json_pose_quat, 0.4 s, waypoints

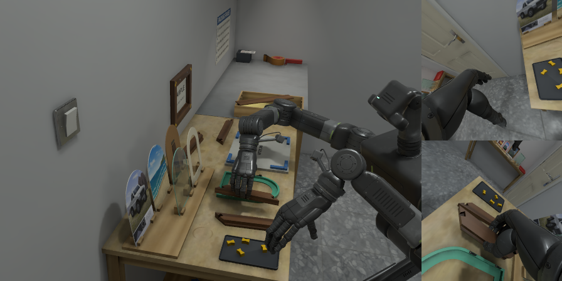R 521 -188 71, 0 0 -100, 46 89 0, 28, tips 17 25 124, 20 68 125, 4 67 125, -13 66 122, -28 64 109. L 564 202 193, 0 0 -100, -100 0 0, 96, tips 15 12 123, 21 -106 124, 4 -106 125, -13 -107 122, -28 -104 102. Base. Camera 968 862 804, -26 -86 -43, -96 27 3
{"right": {"position": [0.521, -0.188, 0.071], "rotation": [0.002, 0.235, 0.972, 0.000], "gripper": 0.028, "thumb": [0.017, 0.025, 0.124], "index": [0.020, 0.068, 0.125], "middle": [0.004, 0.067, 0.125], "ring": [-0.013, 0.066, 0.122], "little": [-0.028, 0.064, 0.109]}, "left": {"position": [0.564, 0.202, 0.193], "rotation": [0.001, 0.707, -0.707, -0.001], "gripper": 0.096, "thumb": [0.015, 0.012, 0.123], "index": [0.021, -0.106, 0.124], "middle": [0.004, -0.106, 0.125], "ring": [-0.013, -0.107, 0.122], "little": [-0.028, -0.104, 0.102]}, "base": [0.000, 0.000, 0.000]}

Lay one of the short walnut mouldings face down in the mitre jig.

{"right": {"position": [0.442, -0.332, 0.094], "rotation": [-0.001, 0.227, 0.974, 0.002], "gripper": 0.013, "thumb": [0.017, 0.055, 0.114], "index": [0.020, 0.051, 0.120], "middle": [0.004, 0.058, 0.122], "ring": [-0.013, 0.062, 0.120], "little": [-0.028, 0.065, 0.109]}, "left": {"position": [0.563, 0.200, 0.194], "rotation": [0.000, 0.707, -0.707, -0.002]}}
